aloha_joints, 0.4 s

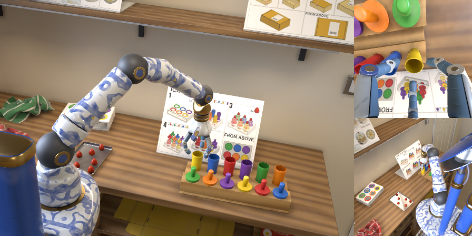R joints 39 45 -5 78 5 54 -99, 485 -379 111, 5 -3 -100, 59 81 0, 65, tips 0 -40 147, 35 20 146, -35 20 147. Torso joints 583. Base. Camera -799 -525 957, 86 17 -48, 23 -97 8
[0.676, 0.781, -0.089, 1.364, 0.091, 0.937, -1.727, 0.46, 0.000, -0.040, 0.147, 0.035, 0.020, 0.146, -0.035, 0.020, 0.147, 0.583, 0.000, 0.000, 0.000]

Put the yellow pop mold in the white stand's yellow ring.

[0.678, 0.819, -0.084, 1.382, 0.092, 0.881, -1.728, 0.35, 0.000, -0.031, 0.147, 0.030, 0.018, 0.146, -0.029, 0.016, 0.147, 0.583, 0.000, 0.000, 0.000]
